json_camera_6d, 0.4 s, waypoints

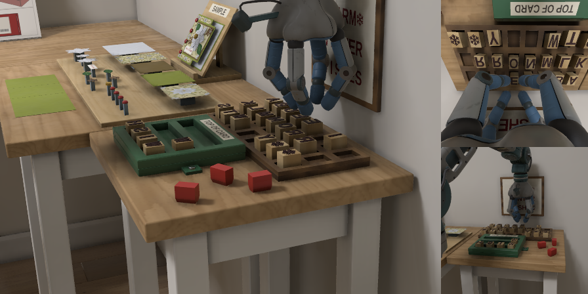R 135 -72 1019, 13 93 36, 42 -38 83, 29, tips 0 -24 158, 24 0 157, 0 24 157, -24 0 157. Base. Camera 337, -4 -94 -33
{"arm": {"position": [0.135, -0.072, 1.019], "rotation": [-0.899, -0.046, 0.435, 0.419, -0.376, 0.826], "gripper": 0.029, "thumb": [0.000, -0.024, 0.158], "index": [0.024, 0.000, 0.157], "middle": [0.000, 0.024, 0.157], "ring": [-0.024, 0.000, 0.157]}, "base": [0.000, 0.000, 0.000]}

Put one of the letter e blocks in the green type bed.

{"arm": {"position": [0.138, -0.047, 1.028], "rotation": [-0.898, -0.037, 0.439, 0.419, -0.383, 0.823], "gripper": 0.029, "thumb": [0.000, -0.025, 0.158], "index": [0.025, 0.000, 0.157], "middle": [0.000, 0.024, 0.158], "ring": [-0.024, 0.000, 0.158]}, "base": [0.000, 0.000, 0.000]}
